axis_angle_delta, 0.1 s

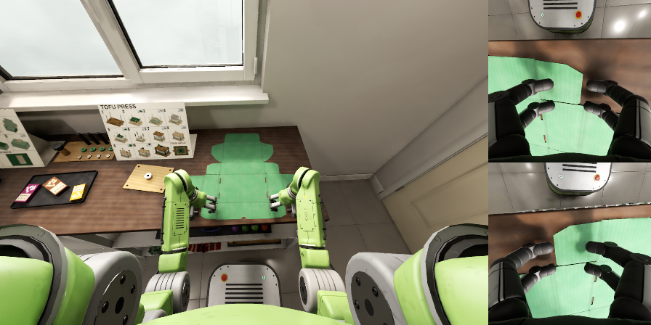R 396 -170 12, 0 17 -98, -2 98 17, 43, tips 18 -29 131, 18 30 130, -18 30 130, -18 -29 130. L 388 180 10, 1 -18 -98, -2 98 -18, 44, tips 18 30 131, 18 -30 130, -18 -30 130, -18 30 130. Base. Head 0 54. Camera 105 0 765, 59 0 -81, 0 -100 0

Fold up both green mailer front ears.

right position: -0.1 0.1 -0.2; gripper: 4.4; thumb: 0.0 -0.1 -0.1; index: 0.0 0.0 0.0; middle: 0.0 0.0 0.0; ring: 0.0 0.0 0.0
left position: 0.0 0.0 -0.2; gripper: 4.4; thumb: 0.0 -0.1 0.0; index: 0.0 0.1 0.1; middle: 0.0 0.1 0.1; ring: 0.0 -0.1 0.1
